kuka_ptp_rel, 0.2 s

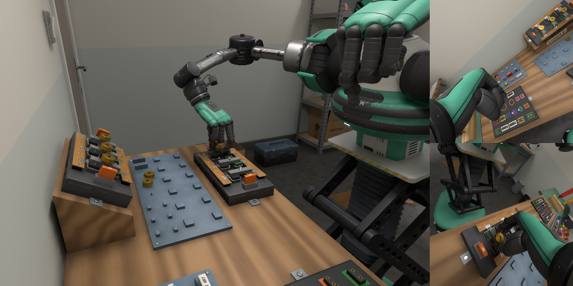R joints 110 59 -108 99 131 -78 -89, 430 -194 70, 1 -1 -100, -52 85 -1, 21, tips 15 30 125, 24 66 127, 7 65 127, -10 40 66, -22 39 60. L joints 126 73 -79 124 89 -93 50, 431 243 305, 0 0 -100, -100 1 0, 0, tips 21 -44 81, 17 -48 125, 6 -43 74, -10 -40 66, -22 -38 60. Torso joints 224. Base. Camera 736 500 387, -36 -85 -38, -92 39 0

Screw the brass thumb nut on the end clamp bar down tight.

R: PTP_REL {A1 -0.01, A2 -0.06, A3 0.01, A4 -0.04, A5 0.00, A6 0.00, A7 0.02}
R: GRIP(6.2)
R: SET_thumb({thumb_x 1.0, thumb_y -2.0, thumb_z -1.1})
R: SET_index({index_x -0.6, index_y 5.2, index_z -0.9})
R: SET_middle({middle_x -0.8, middle_y 6.1, middle_z -0.5})
R: SET_ring({ring_x 0.1, ring_y -0.8, ring_z -1.5})
R: SET_little({little_x 0.5, little_y 0.7, little_z -1.8})
L: PTP_REL {A1 -0.03, A2 0.03, A3 -0.01, A4 -0.03, A5 -0.01, A6 0.03, A7 -0.05}
